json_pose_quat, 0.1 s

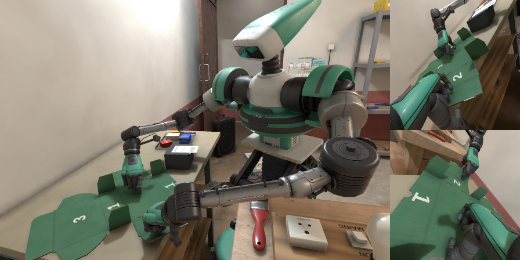R 547 -227 -1, 1 0 -100, 40 91 0, 30, tips 16 16 107, 16 78 108, 6 43 75, -10 40 66, -21 39 60. L 586 47 10, 1 -13 -99, -9 99 -13, 29, tips 16 -17 107, 16 -78 107, 6 -44 74, -10 -40 66, -21 -39 60. Base. Camera 781 479 456, -56 -77 -31, -80 60 -6
{"right": {"position": [0.547, -0.227, -0.001], "rotation": [0.007, 0.207, 0.978, 0.000], "gripper": 0.030, "thumb": [0.016, 0.016, 0.107], "index": [0.016, 0.078, 0.108], "middle": [0.006, 0.043, 0.075], "ring": [-0.010, 0.040, 0.066], "little": [-0.021, 0.039, 0.060]}, "left": {"position": [0.586, 0.047, 0.010], "rotation": [0.002, -0.043, 0.997, -0.066], "gripper": 0.029, "thumb": [0.016, -0.017, 0.107], "index": [0.016, -0.078, 0.107], "middle": [0.006, -0.044, 0.074], "ring": [-0.010, -0.040, 0.066], "little": [-0.021, -0.039, 0.060]}, "base": [0.000, 0.000, 0.000]}

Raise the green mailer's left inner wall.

{"right": {"position": [0.547, -0.228, -0.013], "rotation": [0.002, 0.207, 0.978, -0.003], "gripper": 0.034, "thumb": [0.014, 0.015, 0.107], "index": [0.015, 0.082, 0.110]}, "left": {"position": [0.585, 0.020, 0.017], "rotation": [0.002, -0.043, 0.992, -0.115], "thumb": [0.016, -0.016, 0.107], "index": [0.016, -0.078, 0.108], "ring": [-0.010, -0.041, 0.066], "little": [-0.022, -0.039, 0.059]}, "base": [0.000, 0.000, 0.001]}
